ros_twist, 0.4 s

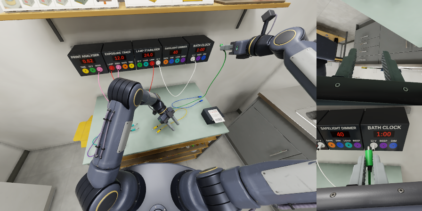R 591 -323 530, 87 33 -38, 35 -94 0, 12. L 389 -113 125, -48 -62 -62, 80 -61 -1, 43. Base. Head 0 50. Camera 50 -2 741, 64 0 -77, 0 -100 0

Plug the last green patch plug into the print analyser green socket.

right_twist: {linear: {x: -0.046, y: 0.052, z: 0.151}, angular: {x: 0.03, y: -0.12, z: -0.38}}
right_gripper: {position: 0.000}
left_twist: {linear: {x: 0.000, y: 0.000, z: 0.000}, angular: {x: 0.00, y: 0.00, z: 0.00}}
left_gripper: {position: 0.043}
cmd_vel: {linear: {x: 0.000, y: 0.000}, angular: {z: 0.000}}
head: {pan: 0.00, tilt: 0.00}
